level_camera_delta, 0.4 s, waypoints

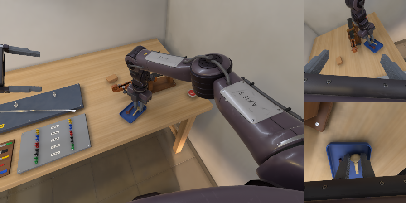R -68 616 440, -10 98 -15, 83 0 -55, 22. L -368 312 365, 79 47 40, 20 43 -88, 110. Camera 633, 0 79 61, 100 0 0

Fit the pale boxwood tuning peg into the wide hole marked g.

R500498500500500500478 L500500500500500500500
